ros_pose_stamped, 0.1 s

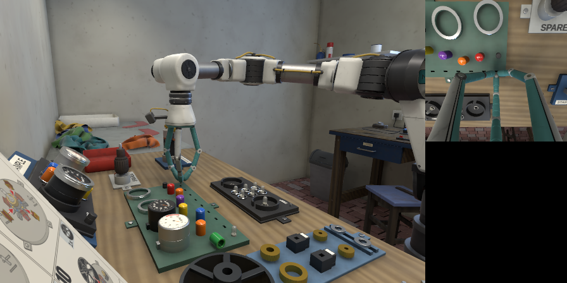R 623 -288 885, 0 0 -100, -34 -94 0, 5, tips 0 -8 199, 8 5 199, -7 4 200. Camera 746 387 1126, -30 -93 -20, -95 30 1
pose: {position: {x: 0.6232, y: -0.2878, z: 0.8850}, orientation: {x: 0.985, y: -0.173, z: 0.002, w: 0.001}}
gripper: {position: 0.0049}
thumb: {thumb_x: 0.0000, thumb_y: -0.0084, thumb_z: 0.1989}
index: {index_x: 0.0084, index_y: 0.0050, index_z: 0.1991}
middle: {middle_x: -0.0072, middle_y: 0.0044, middle_z: 0.1996}

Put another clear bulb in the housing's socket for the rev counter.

pose: {position: {x: 0.5933, y: -0.2784, z: 0.9019}, orientation: {x: 0.985, y: -0.173, z: 0.001, w: 0.001}}
gripper: {position: 0.0000}
thumb: {thumb_x: 0.0000, thumb_y: 0.0023, thumb_z: 0.1950}
index: {index_x: -0.0053, index_y: -0.0023, index_z: 0.1934}
middle: {middle_x: 0.0069, middle_y: -0.0040, middle_z: 0.1935}
